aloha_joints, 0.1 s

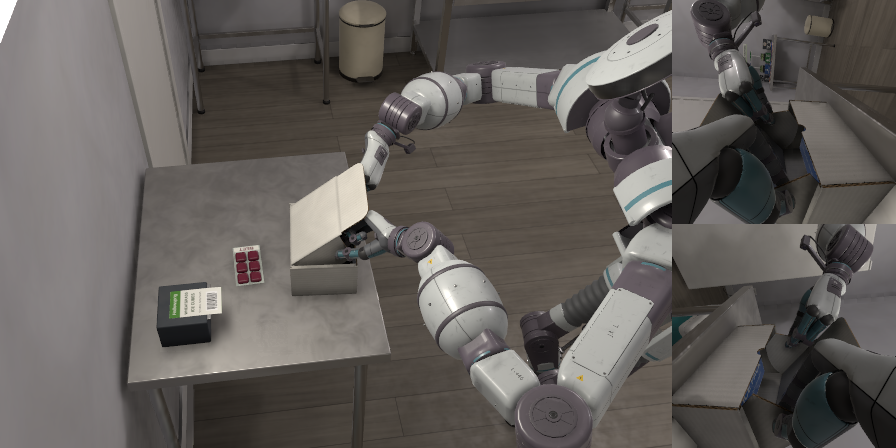R joints 59 57 -34 127 62 -42 -52, 695 -157 148, 79 8 -61, -1 99 13, 0, tips 23 49 152, 25 68 153, 9 56 79. L joints 102 53 -87 129 26 -39 -1, 688 24 139, 79 -4 -61, -5 99 -12, 0, tips 22 -49 152, 25 -68 153, 9 -56 78. Torso joints 439. Base. Camera 742 1097 1296, -3 -71 -71, -100 3 0
[1.772, 0.918, -1.517, 2.243, 0.451, -0.675, -0.011, 0.00, 0.022, -0.049, 0.152, 0.025, -0.068, 0.153, 0.009, -0.056, 0.078, 1.036, 1.002, -0.601, 2.209, 1.084, -0.731, -0.912, 0.00, 0.023, 0.049, 0.152, 0.025, 0.068, 0.153, 0.009, 0.056, 0.079, 0.439, 0.000, 0.000, 0.000]

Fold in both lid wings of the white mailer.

[1.776, 0.917, -1.517, 2.241, 0.459, -0.675, -0.013, 0.00, 0.022, -0.050, 0.152, 0.025, -0.068, 0.153, 0.009, -0.056, 0.078, 1.042, 0.998, -0.602, 2.206, 1.088, -0.736, -0.910, 0.00, 0.023, 0.050, 0.152, 0.025, 0.067, 0.153, 0.009, 0.055, 0.079, 0.439, 0.000, 0.000, 0.000]
